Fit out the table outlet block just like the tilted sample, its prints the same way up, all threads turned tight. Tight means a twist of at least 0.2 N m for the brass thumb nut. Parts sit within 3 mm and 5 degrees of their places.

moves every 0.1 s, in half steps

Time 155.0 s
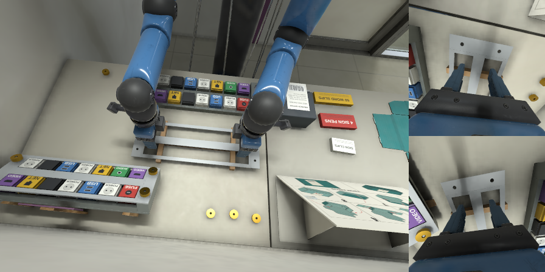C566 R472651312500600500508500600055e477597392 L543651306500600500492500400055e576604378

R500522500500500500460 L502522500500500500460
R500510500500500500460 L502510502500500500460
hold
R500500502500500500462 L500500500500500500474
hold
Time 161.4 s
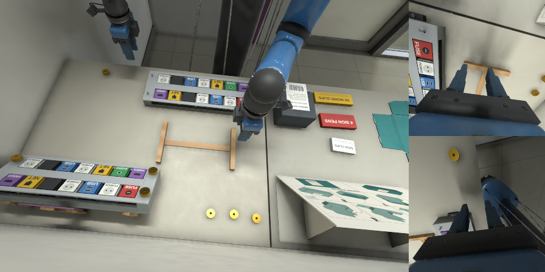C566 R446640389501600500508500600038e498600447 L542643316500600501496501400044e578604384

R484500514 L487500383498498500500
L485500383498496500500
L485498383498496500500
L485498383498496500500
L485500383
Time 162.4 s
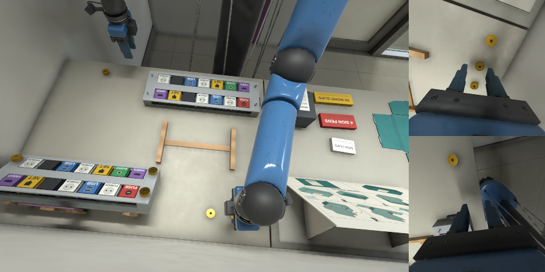C566 R444640391500600500508500600038e499600446 L535651256501600501501501400044e561587332

L496524485
L498508498
R500500500
hold
hold
hold
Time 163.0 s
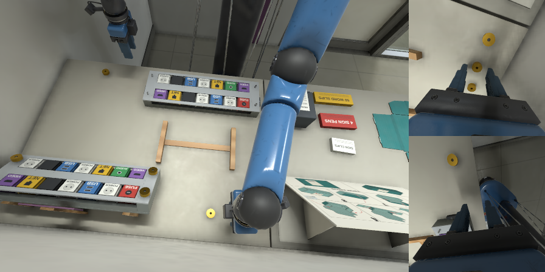C566 R444640391500600500508500600038e499600446 L535653255500600500501500400044e560586330

L502510500
L504520501
L502524500
L500522500500498502470
L500516500
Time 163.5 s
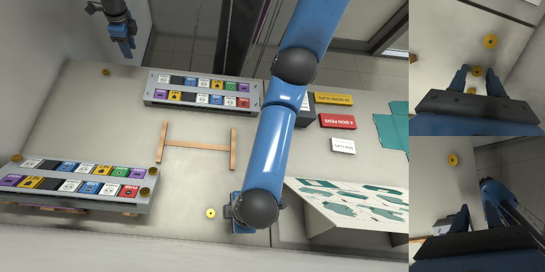C566 R444640391500600500508500600038e499600446 L536657255500600500501500400044e560586330

L500508500500500500500
hold
hold
hold
hold
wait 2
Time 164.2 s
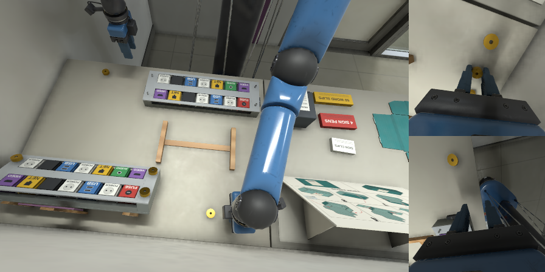C566 R444640391500600500508500600038e499600446 L536659255500600500502500400025e560586329

L501480504
L502458510
L507440531
L516432557
L523442588
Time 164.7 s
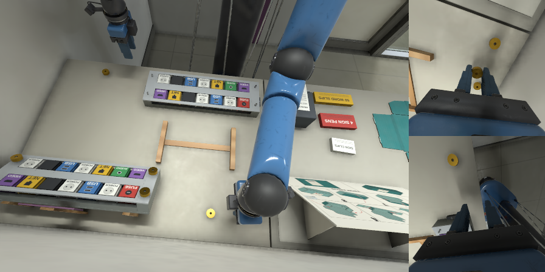C566 R444640391500600500508500600038e499600446 L537647261500600499502499400025e563591338

L528460611
L530480624
L530496626
L532502628
L532502628
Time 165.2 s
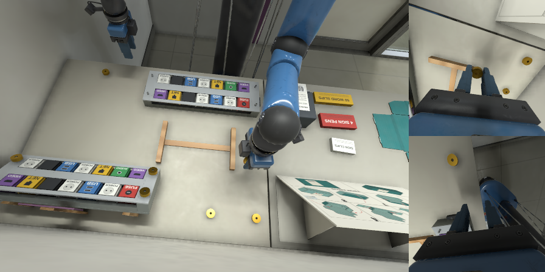C566 R444640391500600500508500600038e499600446 L546641294500600499502499400025e572603367

L532502628
L532502626
L532502626
L532502626
L530502614
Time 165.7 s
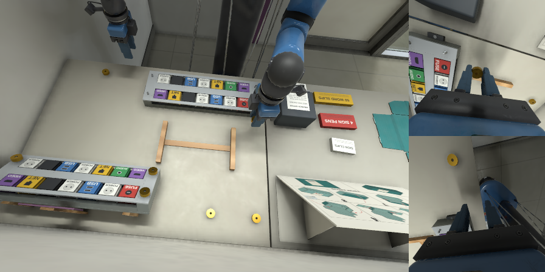C566 R444640391500600500508500600038e499600446 L555642329500600499502499400025e586602400

L524506597
L516514567
L510518540
L504512517
L501504504
